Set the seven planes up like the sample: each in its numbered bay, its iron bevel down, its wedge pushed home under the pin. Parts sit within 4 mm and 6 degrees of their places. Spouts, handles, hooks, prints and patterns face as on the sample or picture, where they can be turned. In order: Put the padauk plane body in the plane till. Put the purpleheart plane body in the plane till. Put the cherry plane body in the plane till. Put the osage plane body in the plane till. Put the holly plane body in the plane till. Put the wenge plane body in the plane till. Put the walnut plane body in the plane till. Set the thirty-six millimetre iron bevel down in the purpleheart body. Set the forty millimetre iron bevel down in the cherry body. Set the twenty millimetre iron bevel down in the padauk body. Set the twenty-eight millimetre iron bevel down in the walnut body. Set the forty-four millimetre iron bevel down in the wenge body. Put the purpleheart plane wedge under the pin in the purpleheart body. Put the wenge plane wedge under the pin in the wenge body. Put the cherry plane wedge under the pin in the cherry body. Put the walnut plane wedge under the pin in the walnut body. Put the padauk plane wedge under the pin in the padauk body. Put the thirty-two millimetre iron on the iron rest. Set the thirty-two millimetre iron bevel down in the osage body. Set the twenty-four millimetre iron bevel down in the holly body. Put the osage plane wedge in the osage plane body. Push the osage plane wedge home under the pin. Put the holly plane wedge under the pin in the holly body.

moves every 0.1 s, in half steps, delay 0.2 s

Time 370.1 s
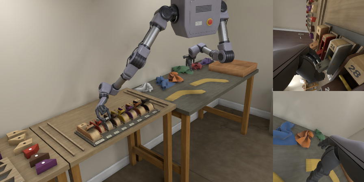C522 R608668773509599512493489599096t515488623i526605624m505606625r484606622l460602603e651619674 L436690602549571449572500569034t515478624i523429625m505429626r489460566l473462559e494603629

Lt500496500i500505500m500506500
hold
Lt500496500i500505500m500506499
Lt500496500i500505500m500501499
Lt500496500i500505500
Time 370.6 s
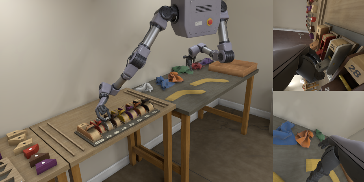C522 R608668773509599512493489599096t515488623i526605624m505606625r484606622l460602603e651619674 L436690602549571449572500569027t515475624i522432625m505433626r489460566l473462559e494603629

Lt500496500i500505500
Lt501491498i500505499m500505499
Lt503471489i499515494m500515494r500500498l500500498
Lt506455476i498524489m500523489r500500497
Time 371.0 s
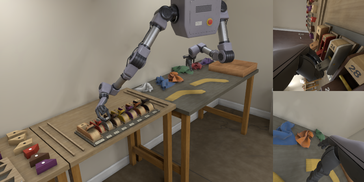C522 R608668773509599512493489599096t515488623i526605624m505606625r484606622l460602603e651619674 L436690602549571449572500569022t514472625i522436626m505434625r489460566l473462559e494603629

Lt508452471i498527487m500524487l500500497
Lt508452471i498528487m500525487r500500497
Lr500500497l500500498
Ll500500498
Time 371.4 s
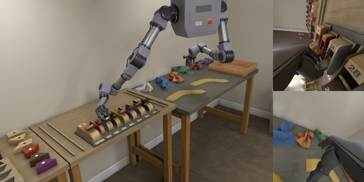C522 R608668773509599512493489599096t515488623i526605624m505606625r484606622l460602603e651619674 L437690602549571449572500569017t514469624i522437625m505437625r489460563l473462557e494603629

Lr500500497l500500498
hold
L500498500r500499497l500499498
L501498499
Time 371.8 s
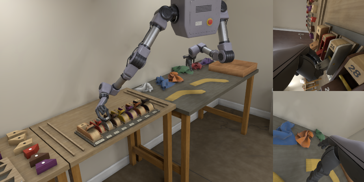C522 R608668773509599512493489599096t515488623i526605624m505606625r484606622l460602603e651619674 L437690602549571449572500569017t514469624i522437625m505436625r489459559l473462554e494603629

L502496496
L503492494r500499499l500499498
hold
hold
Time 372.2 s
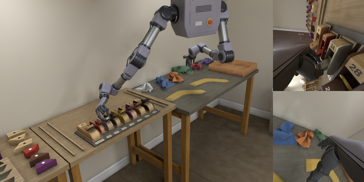C522 R608668774509599512493489599096t515488623i526605624m505606625r484606622l460602603e651619674 L437690602549571449572500569017t514469624i522437625m505436625r488459557l473461553e494603628

hold
L499502501t504473489i499515495m500514494
L497504503t500499500i500501500m500501500
Lt500501500i500499500m500499500
